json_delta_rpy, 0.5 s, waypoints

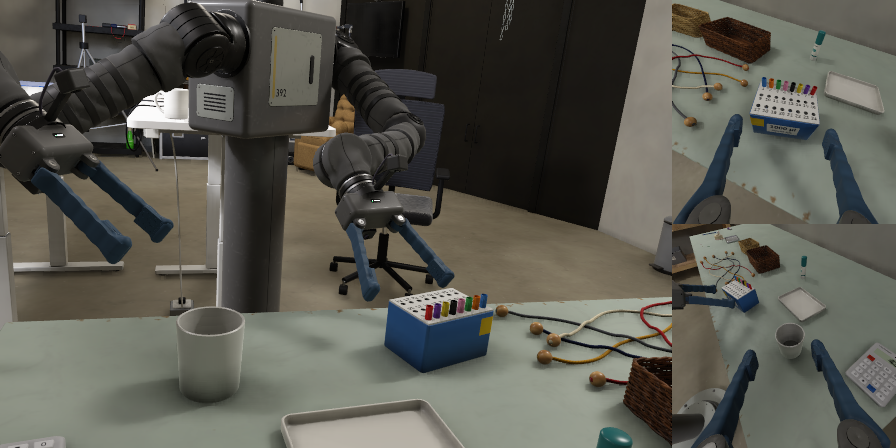R 370 -637 168, 74 28 -61, 40 -91 6, 84. L 572 -321 75, 74 -34 -57, -42 -91 0, 124. Camera 886 -1041 372, -51 82 -27, 83 54 8

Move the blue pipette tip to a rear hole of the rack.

{"right": {"position": {"x": 117.1, "y": 61.3, "z": -10.4}, "rotation": {"roll": -0.1, "pitch": 1.7, "yaw": 11.1}, "grip": 0.38}, "left": {"position": {"x": 19.2, "y": -9.0, "z": -15.1}, "rotation": {"roll": 0.1, "pitch": 0.0, "yaw": 0.0}, "grip": 0.87}}
